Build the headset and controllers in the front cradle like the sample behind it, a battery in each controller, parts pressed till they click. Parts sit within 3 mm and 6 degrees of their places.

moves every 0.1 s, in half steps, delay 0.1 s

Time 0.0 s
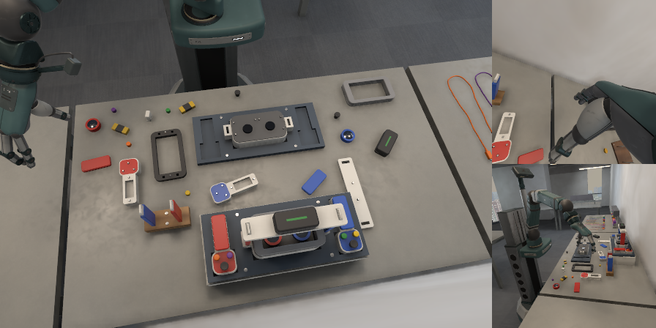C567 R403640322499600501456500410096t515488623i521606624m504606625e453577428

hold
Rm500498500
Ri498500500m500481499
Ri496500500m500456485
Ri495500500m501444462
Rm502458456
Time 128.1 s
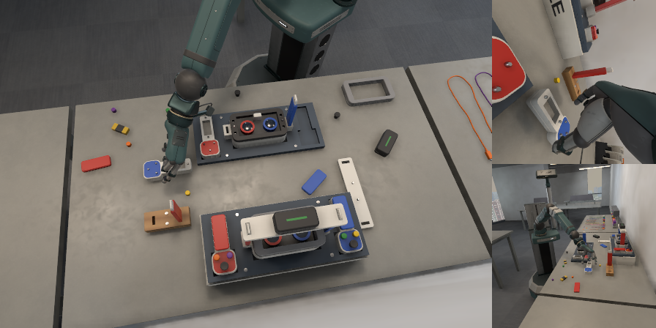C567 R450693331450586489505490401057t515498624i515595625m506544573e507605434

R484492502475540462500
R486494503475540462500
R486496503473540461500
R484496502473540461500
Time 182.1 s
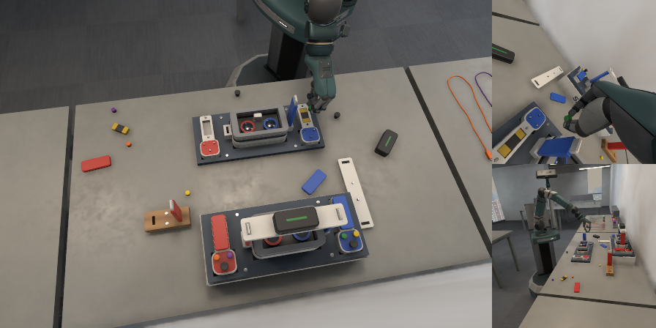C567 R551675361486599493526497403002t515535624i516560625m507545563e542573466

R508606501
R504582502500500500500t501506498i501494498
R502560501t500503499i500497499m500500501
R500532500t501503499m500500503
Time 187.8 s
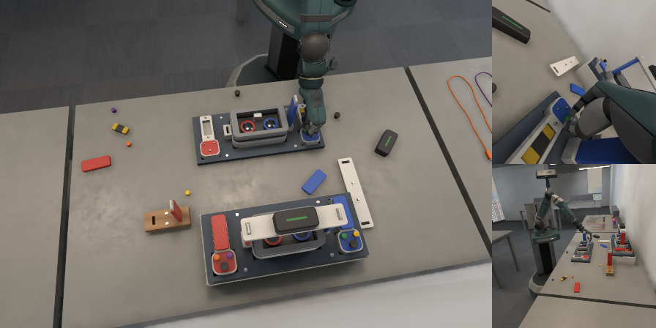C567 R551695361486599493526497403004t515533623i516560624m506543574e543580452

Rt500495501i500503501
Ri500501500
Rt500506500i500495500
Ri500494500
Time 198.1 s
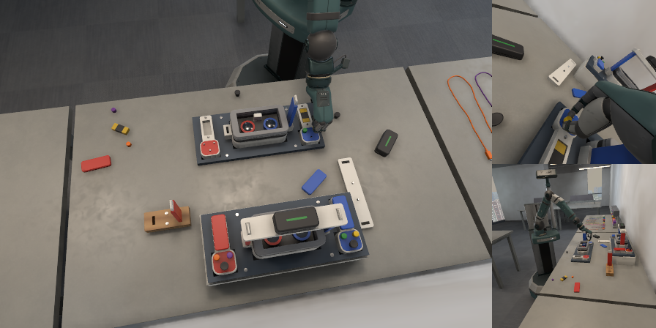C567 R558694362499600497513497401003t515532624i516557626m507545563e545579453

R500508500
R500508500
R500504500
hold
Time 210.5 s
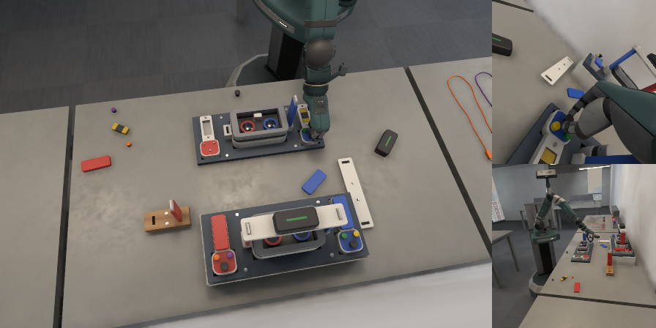C567 R556694356497600497513498401007t515531624i516561625m507545563e544581450

R500498500t500497500i500503500m500499500
R499494502t500495500i500505500
R500488500t500494500i500507500m500501504
R500482500t500497500i500505500m500500504
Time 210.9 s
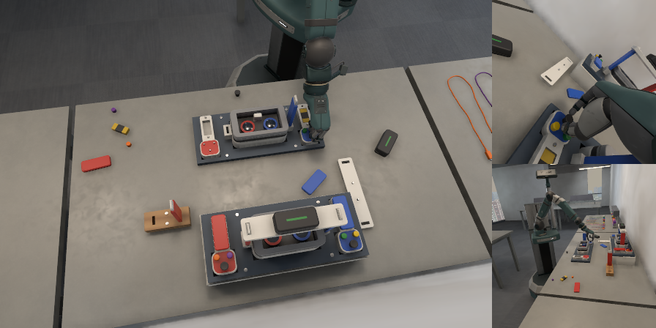C567 R556692356497600497513498401015t515525624i515567626m507544565e544581450

R500482500i500502500m499499509
R499486502
R500494500m499500506
Rm500500502
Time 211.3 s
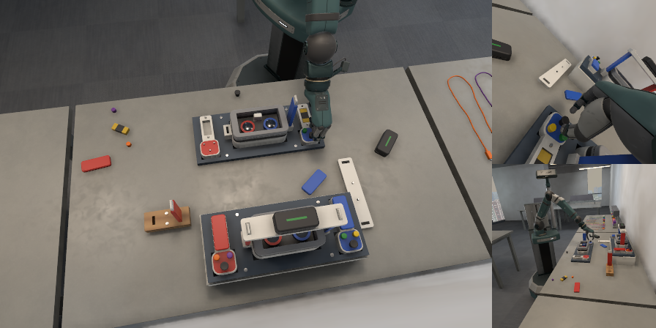C567 R556690356497600497513498401015t515525624i516568626m506543573e544580452

Rm500501502
R499500502502500501500t500495500i500505500
R497498514506498502500t500492500i500508500
R496498526511496505500
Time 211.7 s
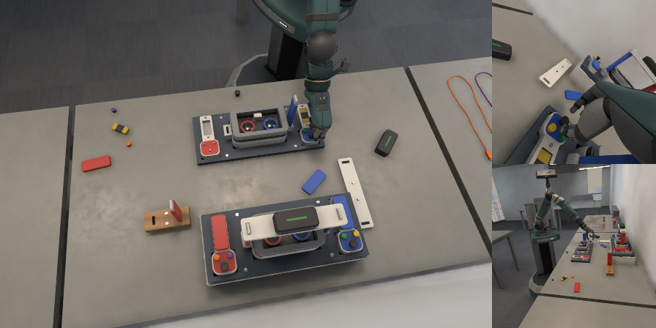C567 R555690357497600499513499401021t515522624i516572626m506544574e544580452

R495498528513494505500
R496498524513494505500
R497498518509496504500
R497500512506498502500
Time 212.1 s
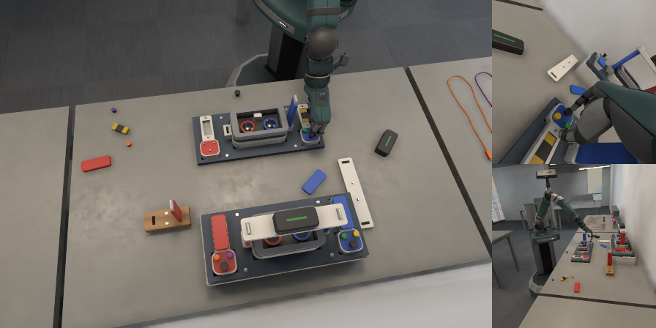C567 R554689363493600507517508402027t515518624i516576626m506544574e544578455

R498506506
R499514502
R500526504
R498542510
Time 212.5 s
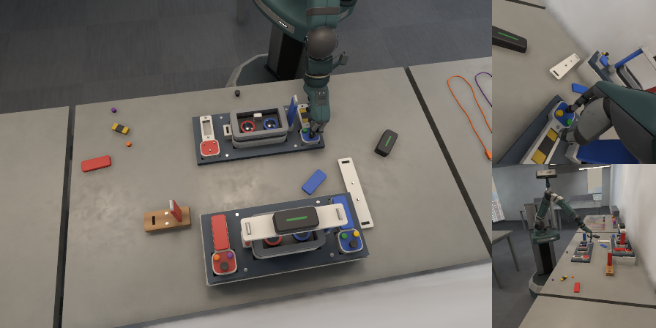C567 R554691363493600506517508402027t515518624i516575625m506544574e544579454

R497550512
R497552514i500503501
R496538509
R495520507
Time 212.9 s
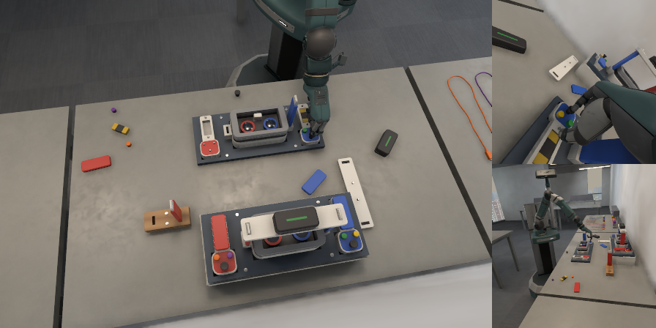C567 R555691363493600502517504402027t515517624i514575624m506544574e544579454

R495504502i501503502
R496492500i501504502
R498490499
Ri500501500
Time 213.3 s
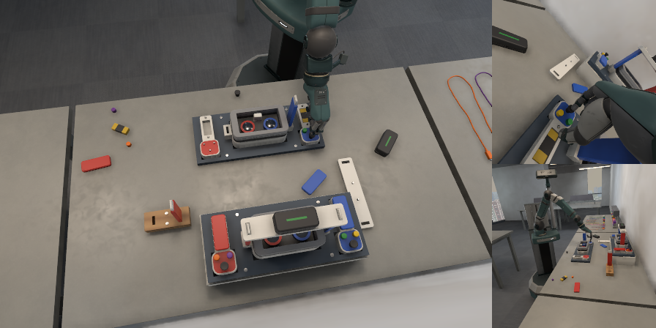C567 R554690364493599507517508402029t515517624i515579626m506544574e544578455

Ri500498499
hold
R499500497500500500500t500505500i500494500
R501504487494500500500
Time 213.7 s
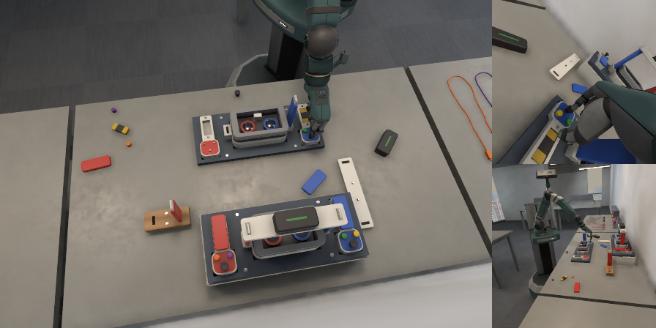C567 R554690363493599508517509402027t515518624i515576625m506544574e544578455

R504508476487500499500i500495500
R507508468484498498500t500504500i500494500
R506506470484498498500
R503510482t500504500
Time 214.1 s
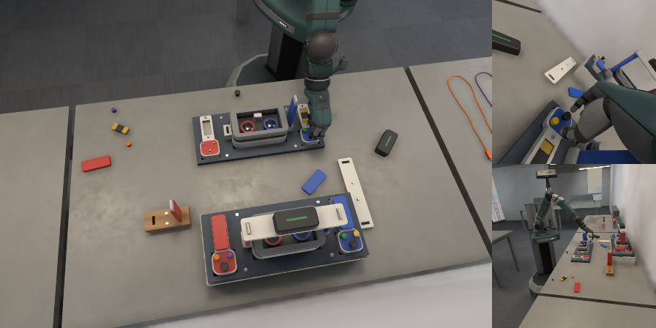C567 R555691357494600497518498402017t515524624i516569626m506544574e544580452

R502514494496500498500t500507499i500492498m500500499
R500514500t500502500i500499500m500499500
R500512500m500500501
R500508500m500500501
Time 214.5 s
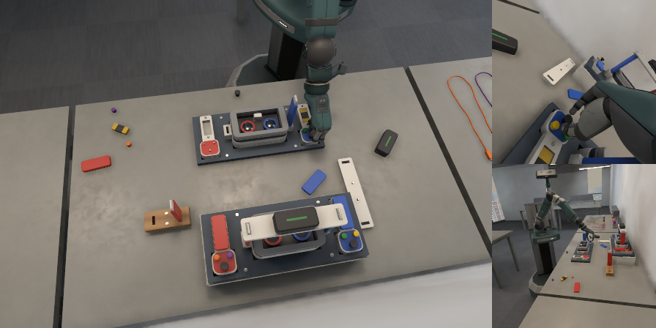C567 R556694356494600496518497402013t515527624i516567626m506543574e544581450

hold
hold
hold
R500502500t500505500i500494500
hold
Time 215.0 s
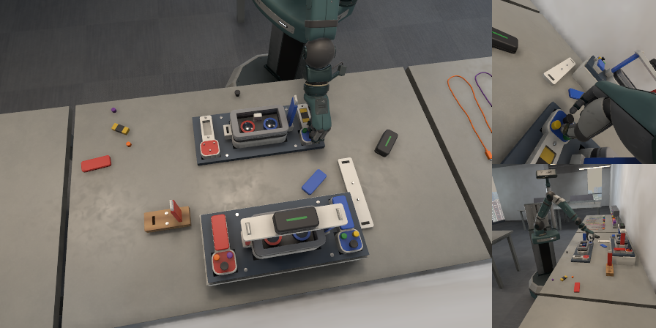C567 R556695356494600496518497402011t515528624i516565626m506543574e544582449

Rt500505500i500494500
Rt500504500i500493500
Rt500501500i500498500
Rt500504499i501494498m500500499
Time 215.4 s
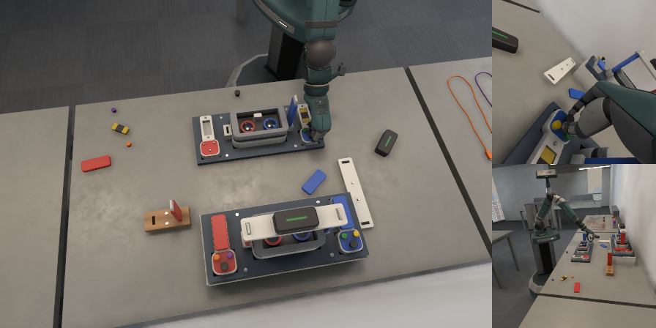C567 R556694356494600496518497402007t515530625i516561626m506544574e544582449

R497498501t501508497i502491496m500500497
R497494501t501511497i502489496
R500494500m500500497
Rt500511497m500500497
Rm500500497
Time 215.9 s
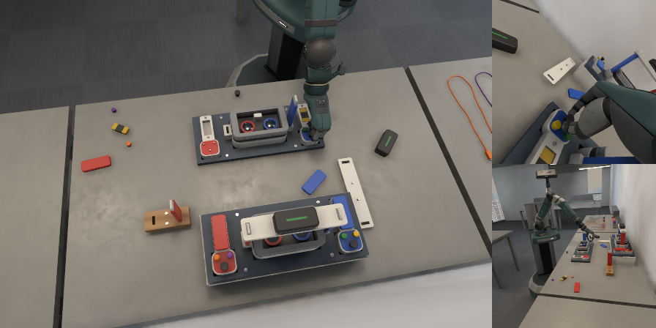C567 R556694356494600496518497402006t515531624i516559625m506544570e544581450

Rm500500497
Rt501508498i501492498
R500504500t500503499i500497499m500500501
R500506500t500499500i500501500
R500506500t500497500i500503500
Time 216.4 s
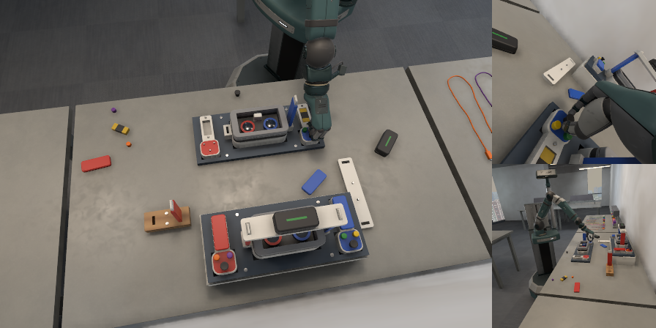C567 R556694356494600496518497402006t515530624i516560626m506544569e544582449

R500498500t500495500i500505500
R500476500t500483500i500519500m500500502
R500456496498496504500t500480500i499523500
R503460477493484512500t500484500i499518500m500500502
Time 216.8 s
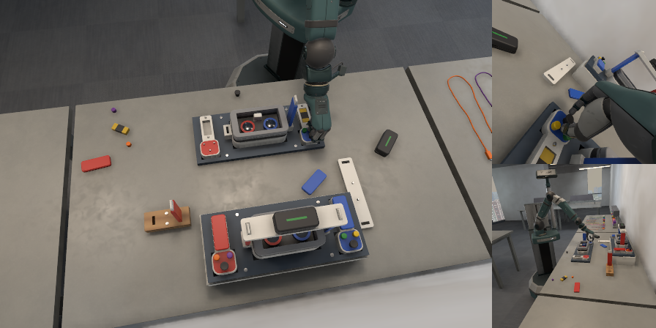C567 R556692356494600496518497402023t515520625i516572626m506544571e544580452

R506478455486472523500t500492500m500500503
R508500438483462530500t500498500
R508512432479458535500
R508522428478458538500
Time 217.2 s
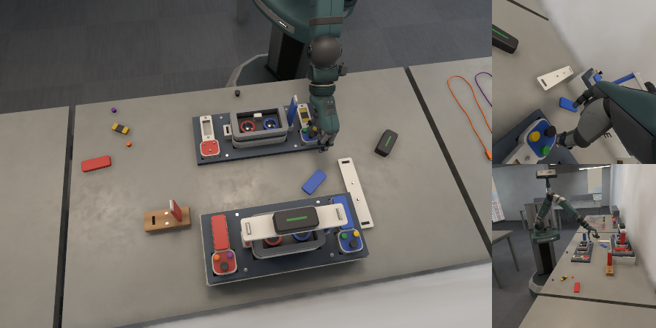C567 R556688344476595481544493410040t515509624i515585626m506544574e545584446

R508528428478458538500
R508534434479462537500
R506536442480468533500
R506536455483476526500
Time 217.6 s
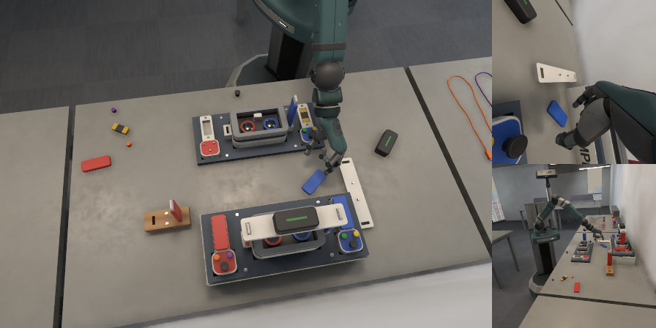C567 R557694330462584461566495425040t515509624i515585626m506544574e547593436

R505532467488482519500
R502520484494490510500
hold
hold
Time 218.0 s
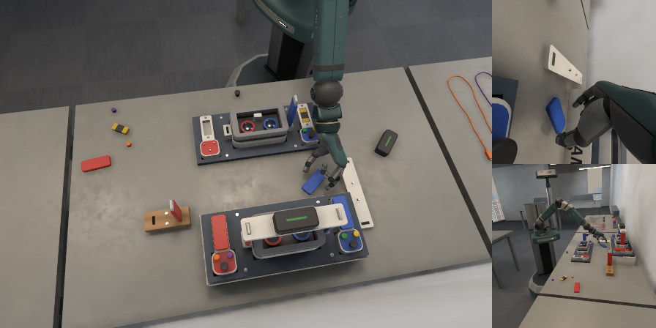C567 R557699324457576451574499433040t515509624i515585626m506544574e548598431

hold
R500512500t500505500i500497500
R500524500
R500528500i500497500
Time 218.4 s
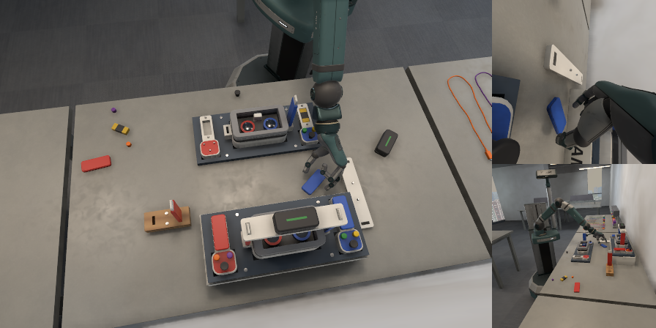C567 R557701324457576451574499433038t515511625i515584626m506544574e548599430

R499522502t500504500i500496500
R499512502i500496500
Rt500503500i500495500
R500502500501500498500t500504500i500495500
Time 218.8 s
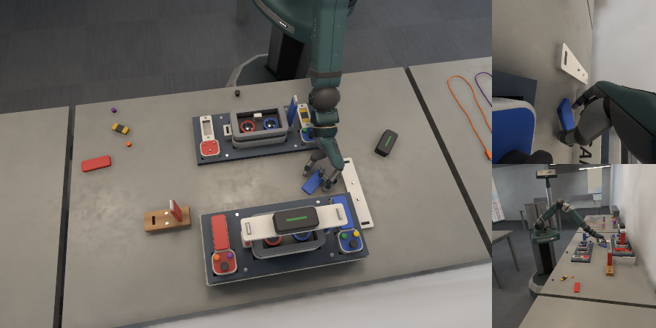C567 R557704324457576451574499433031t515515625i515579626m506544574e549600429

Ri500494500
Rt501504500i500494500
R502500501500500500500t501504500i500493500
Rt501505500i500493500
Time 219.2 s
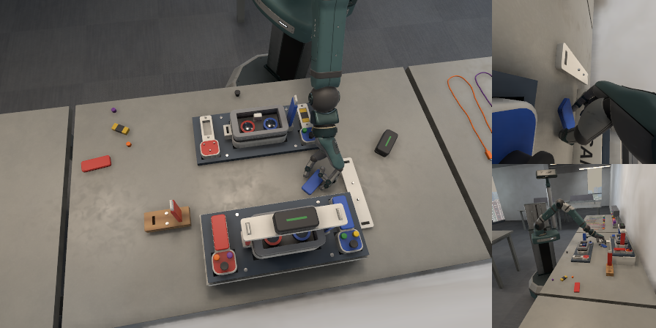C567 R557705324457576452574499432025t514518625i515573626m506544574e549601429

Rt501505500i500493500
R500500500t501505500i500493500
Rt501501500i500497499
Rt501505499i501494498m500500499
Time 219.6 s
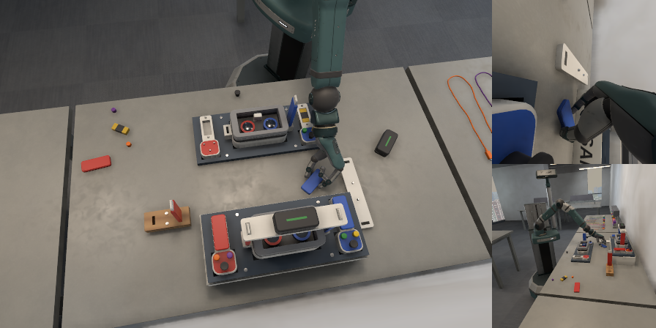C567 R557705324457576452574499432019t514521625i515567626m506544574e549600429

Rt501510498i501490497m500500497
Rt501507499i500494499
Rt501506499i500496499m500500497
R502498501t501505499m500500497
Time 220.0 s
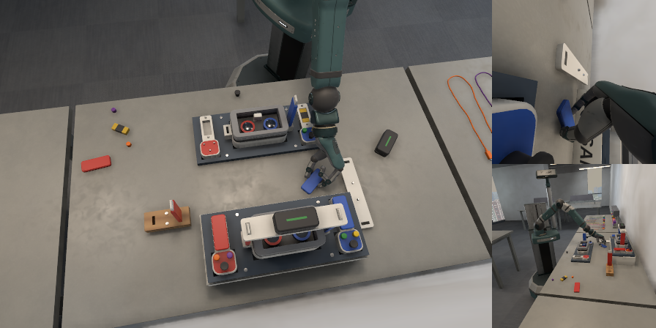C567 R557705324457576452574499432019t514521625i515566626m506544571e549600429

R505488504i501495499m500500497
R508476512500498500500m500500497
R520468530500496500500
R534466549500494500500
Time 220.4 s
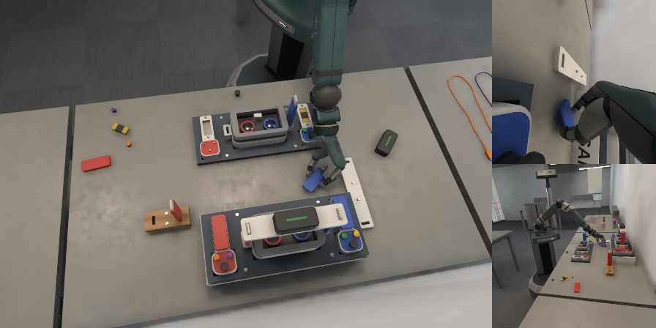C567 R559701326458576451574499433019t515521624i515566626m507544568e549597432

R548468567500490500500
R559474583500486500500
R565484589500484500500t501506499i501494498m500500499
R566494592500484500500t500507499i501492498m500500498
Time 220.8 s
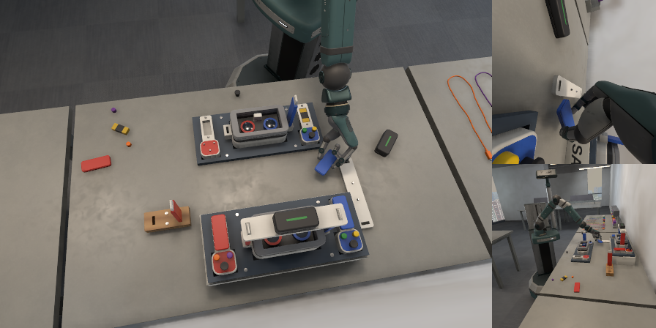C567 R571695343463576447580498441019t515521624i515566626m507544567e553587443

R561508583502486501500t500508499m500500497
R551520571503486499500t500510498i501491498
R539530548500490500500t501509498i501492498m500501498
R525534530500494500500t501507499i501493499
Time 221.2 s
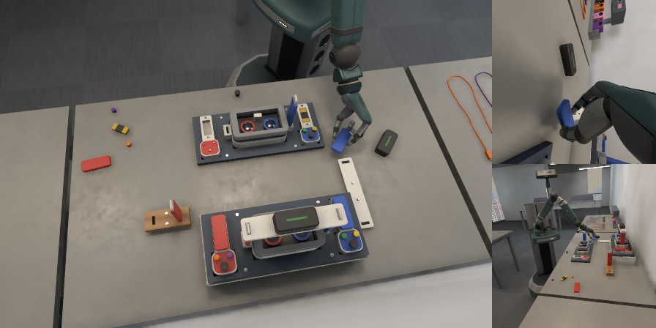C567 R581698357467576444585499448018t514522624i515566625m507544564e556585448

R512524513t501504499i501495499
Rm500500502
Rm500499502
Rt500505500m500499502
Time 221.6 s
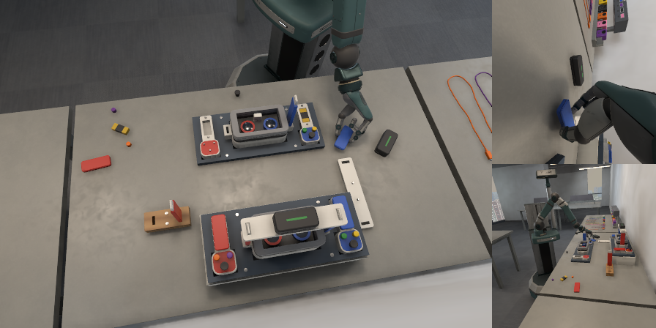C567 R584701359468576444586498450019t515521624i516566626m507545565e557586446

R500502500i500496499m500499502
R499508502500500500500t500504500
R497514501m500500502
R497514501
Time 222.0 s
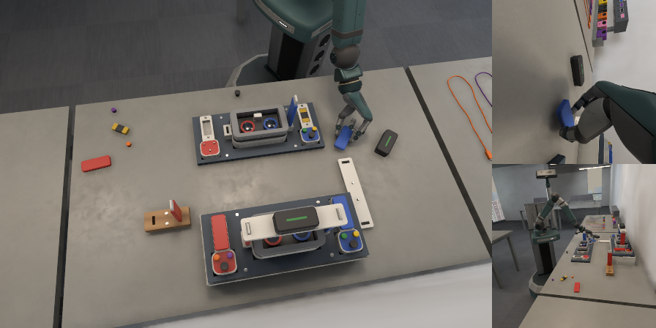C567 R584703359468576444586499450019t515521625i515566626m507543567e558587445

R500510500
R500506500
hold
hold
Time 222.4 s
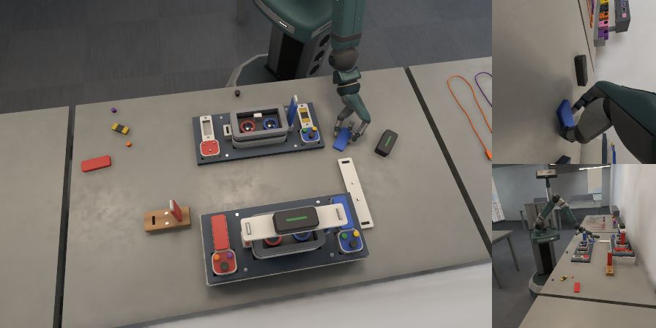C567 R583705359468576444586499450019t514521625i515566626m507544568e558587444

Rt500502500i500498500
Rt501500500i500499500
R500498500t500498500i500502500
R500496500t500495500i500504500
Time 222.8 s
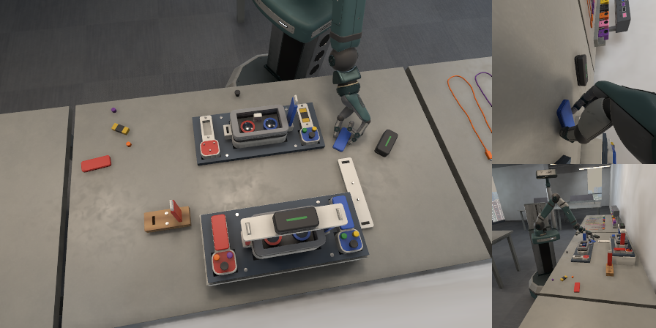C567 R583704359468576444586499450020t514520625i515567626m507544568e558587445

R500482500t500490500i500513500m500500502
R499468502501502498500t501480499i500524499
R498466499504512484500t501474499i500529499m500500505
R497476497509524471500t501481499
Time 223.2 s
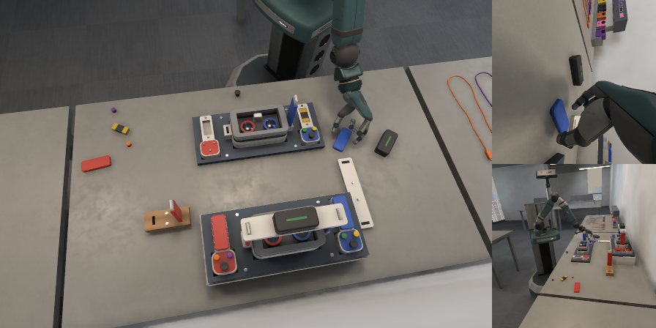C567 R583699359470580447583494444058t515496625i515595626m507544571e557585448

R497484497511532461500i500511499m500500504
R494488498513536458500t500498500
R494490498514538456500
R493492495514538456500
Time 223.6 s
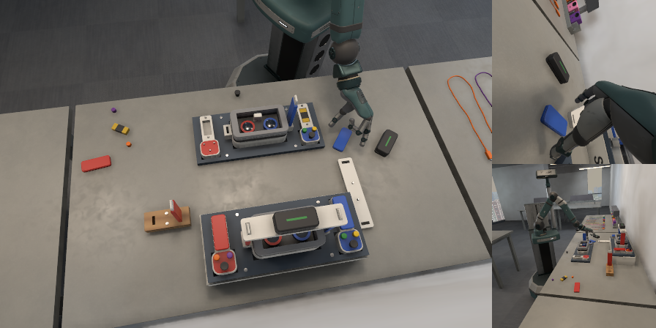C567 R583697359485591461561478424066t515491624i515601625m507544574e555583449

R493492497514540454500
R493494497513540453500
R494496500512538455500
R494498500512538455500
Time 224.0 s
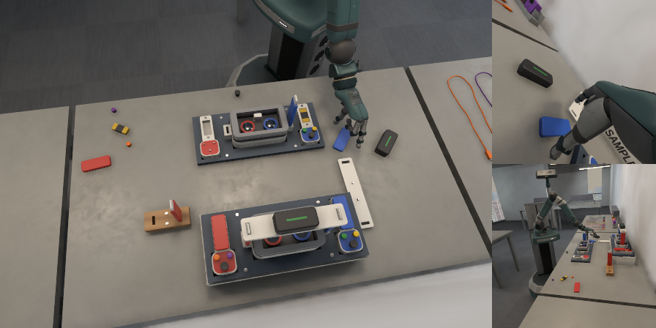C567 R583696359504596471532471410066t515491624i515601625m507544574e553583449

R492498499512538455500
R492500499511538453500
R492502499511538453500
R491504501511538453500
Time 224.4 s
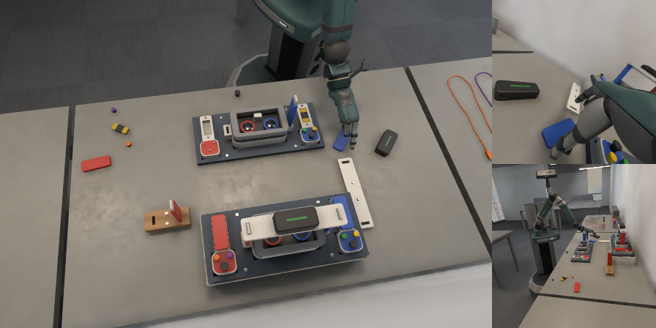C567 R582696359529592474496474403066t515491624i515601625m507544574e552583448

R491504501511538453500
R493506501511536453500
R496508500511532457500
R495512502509528463500
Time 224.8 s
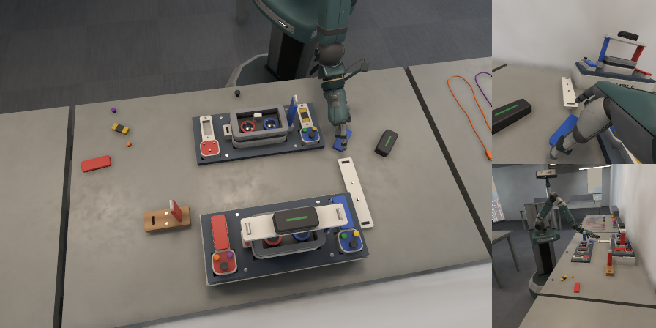C567 R582697359553579470461491408066t515491624i515601625m507544574e552584447

R495514502506524470500
R496512500505518478500
R496508498503510488500
hold
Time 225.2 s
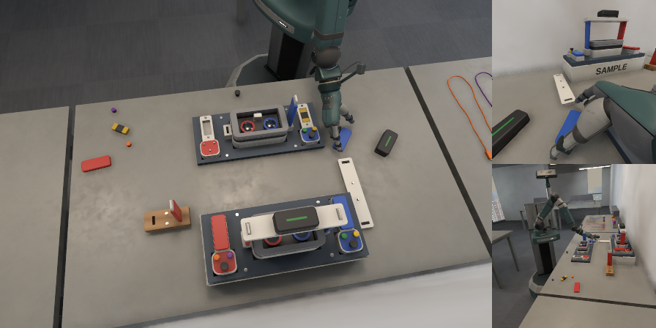C567 R581699359560572466451500413066t515491624i515601625m507544574e552586444

hold
hold
R500512500
R498524499
R498526499
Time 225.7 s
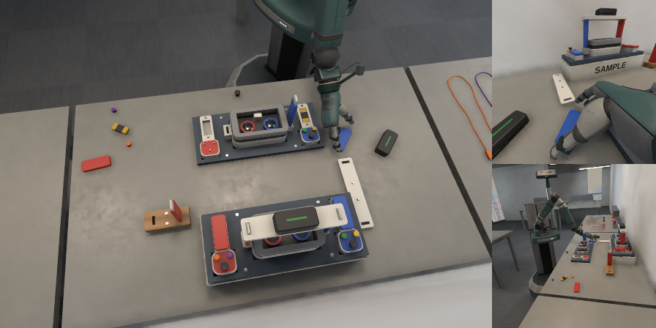C567 R581702359560572466451499413066t515491624i515601625m507544574e552588442

R498520499
R500512500
hold
hold
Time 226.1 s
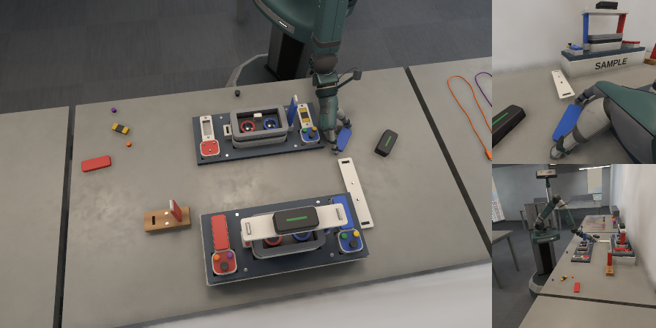C567 R581705359560572466451499413066t515491624i515601625m507544574e553590440

hold
Rt500505500i500493500
R499502502
Rt500505500i500494500
Rt500505500i500494500
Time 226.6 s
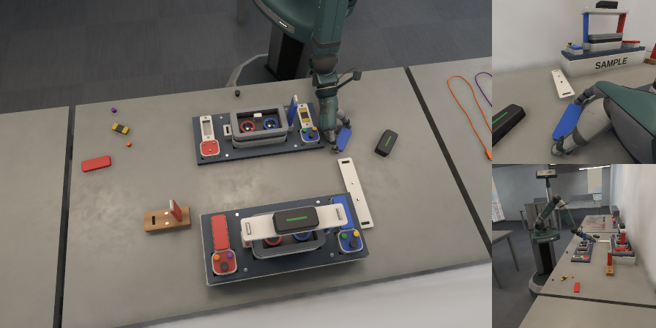C567 R581705359560572466451499413057t516496624i515594625m507544574e553590440

Rt499506500i500493500
Rt499506500i500493500
Rt499504501i500496501
R498500499t499509501i500493501m500500498
Rt500513502i501488501m500500497
Rm500500497
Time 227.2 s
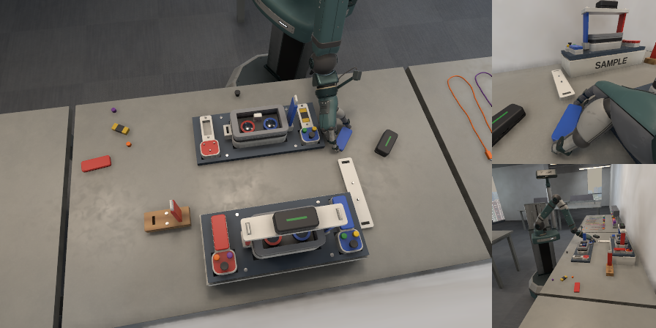C567 R581705359560572466451499413054t516498624i515591625m507544573e553590440

Rt500511501i501490500m500500497
R501500498503496508500t499508501i500492501m500500497
R502498496507490516500t499506500i500494500m500500497
R502498496511486522500t499505500i500495500m500500497
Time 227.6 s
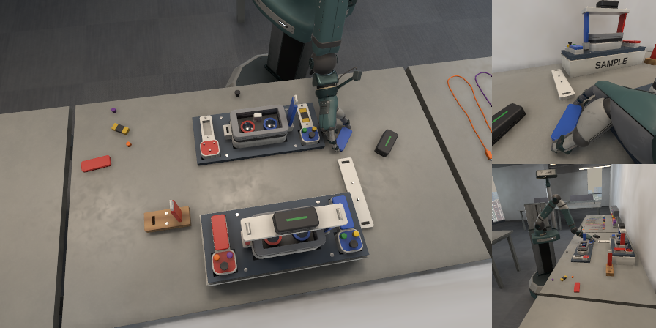C567 R581705359558575468453499412054t516498625i515591625m507544569e553589441

R502496496511482526500i500495500
R503496497510478528500t498504501i500496501
R504498495510476528500m500500501
R506498496510474528500m500500502
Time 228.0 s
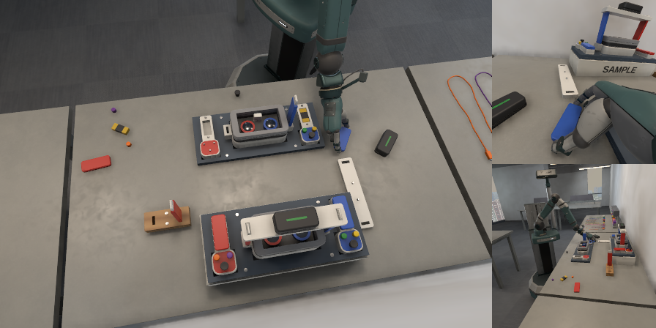C567 R581704359547587482466499406055t516498624i515591625m507544567e553587443

R505498498508472527500t498504500i500497500
R505498498505472526500m500500502
R505498498503470525500t499503500
R505500498503470525500
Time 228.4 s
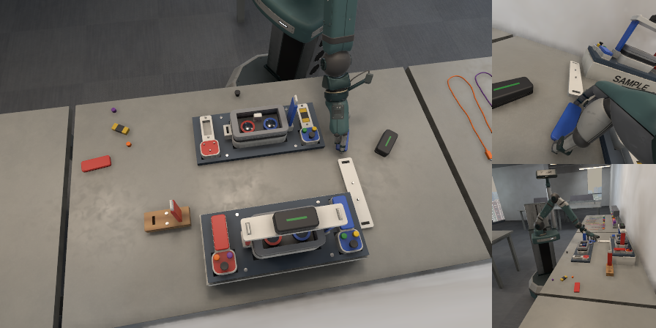C567 R582704358531595495486499401055t515498624i515591625m507544569e553587444

R505500498501470524500m500500501
R507500499499470523500
R507498499497468523500
R506500500497468523500
